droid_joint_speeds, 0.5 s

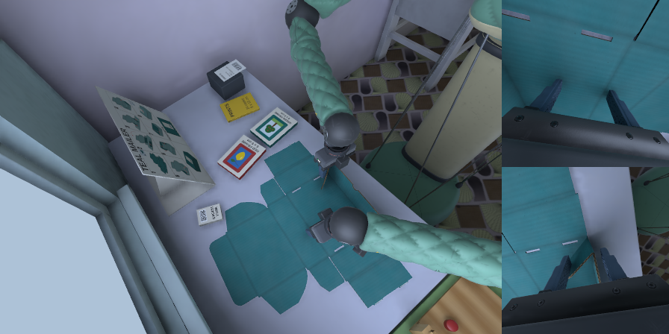R joints 36 38 -64 112 48 -93 -20, 609 -124 58, 0 1 -100, -99 14 0, 53. L joints 53 27 -80 86 71 -65 -44, 747 -16 17, -5 -34 -94, 99 -15 0, 79. Torso joints 867. Base. Camera 988 110 839, -21 -45 -87, -79 60 -12

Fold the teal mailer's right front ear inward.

[0.02, -0.10, -0.03, -0.03, -0.03, -0.05, 0.06, 0.88, 0.00, 0.00, 0.00, 0.00, 0.00, 0.00, 0.00, 0.27, 0.000, 0.000, 0.000, 0.000]
